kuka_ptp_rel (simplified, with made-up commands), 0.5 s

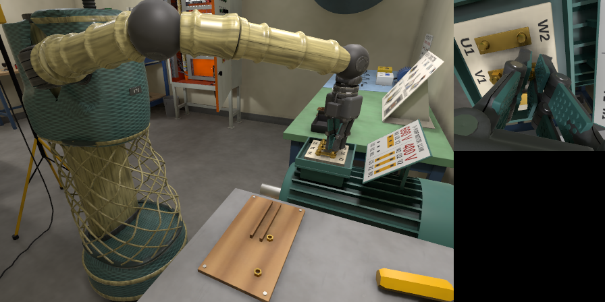R joints 103 9 64 58 114 78 -17, 944 29 89, 0 0 -100, 87 -49 0, 8. Torso joints 579. Base. Camera 978 -737 420, -41 79 -44, 89 45 -3

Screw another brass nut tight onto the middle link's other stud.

PTP_REL {A1 2.24, A2 -1.22, A3 -5.23, A4 0.01, A5 5.05, A6 -2.56, A7 55.63}
GRIP(0.0)
